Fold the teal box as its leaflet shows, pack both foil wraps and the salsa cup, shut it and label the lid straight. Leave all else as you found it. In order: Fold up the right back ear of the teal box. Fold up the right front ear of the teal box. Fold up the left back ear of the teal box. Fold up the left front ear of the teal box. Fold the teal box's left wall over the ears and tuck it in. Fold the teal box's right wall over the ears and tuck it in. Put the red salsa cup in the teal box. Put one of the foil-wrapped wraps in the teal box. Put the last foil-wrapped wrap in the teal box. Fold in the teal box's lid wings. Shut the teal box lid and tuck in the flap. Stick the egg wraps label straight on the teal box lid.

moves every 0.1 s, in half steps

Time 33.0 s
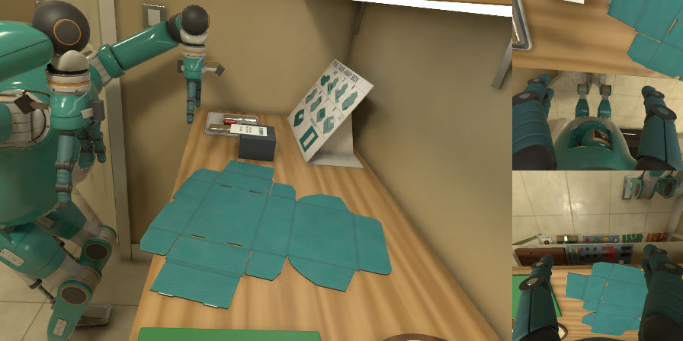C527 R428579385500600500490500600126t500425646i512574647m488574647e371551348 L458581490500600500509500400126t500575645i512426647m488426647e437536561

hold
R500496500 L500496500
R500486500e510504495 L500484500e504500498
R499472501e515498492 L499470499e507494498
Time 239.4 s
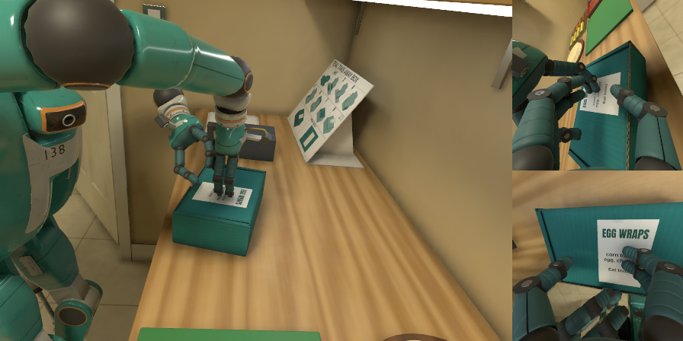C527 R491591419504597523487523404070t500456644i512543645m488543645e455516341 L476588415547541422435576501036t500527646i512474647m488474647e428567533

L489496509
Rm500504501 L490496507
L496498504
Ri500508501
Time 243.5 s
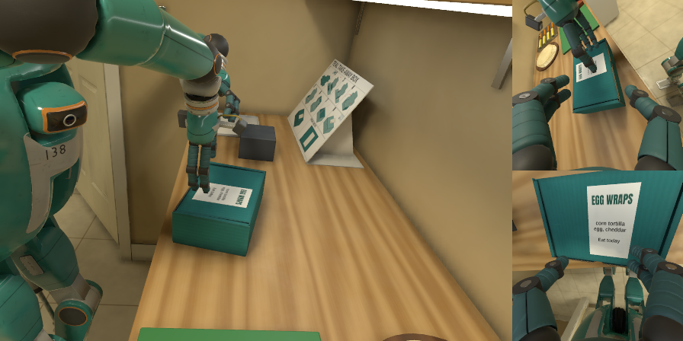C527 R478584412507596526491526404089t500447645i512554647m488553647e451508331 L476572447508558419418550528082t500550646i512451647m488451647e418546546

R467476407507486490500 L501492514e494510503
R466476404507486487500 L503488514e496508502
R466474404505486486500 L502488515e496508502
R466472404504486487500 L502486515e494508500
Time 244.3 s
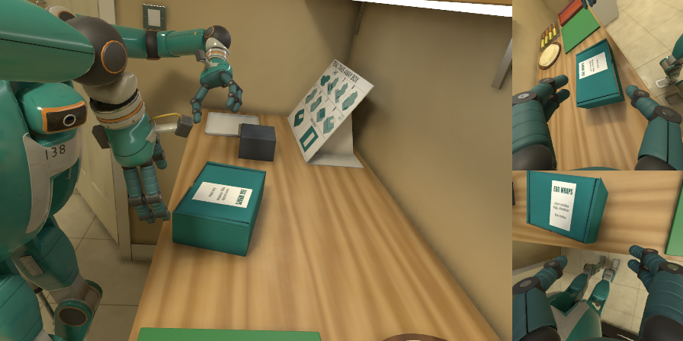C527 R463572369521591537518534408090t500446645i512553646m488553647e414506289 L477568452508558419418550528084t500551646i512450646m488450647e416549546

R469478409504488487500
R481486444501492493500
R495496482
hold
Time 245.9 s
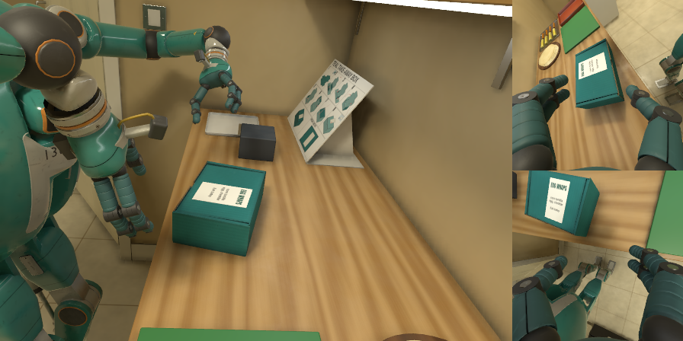C527 R460570359523589539524534409090t500446645i512553646m488553647e397508281 L477568452508558419418550528084t500551646i512450646m488450647e416549546

done
